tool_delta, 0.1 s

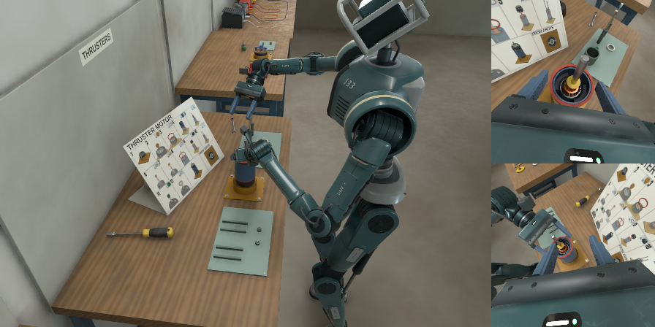R -19 696 1239, -40 60 -70, -87 0 49, 60. L 0 825 1148, -23 62 75, 96 1 29, 90. Base. Camera 990, 0 60 80, 100 0 0

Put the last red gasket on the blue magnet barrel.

R500500500 L507500494 B500500500
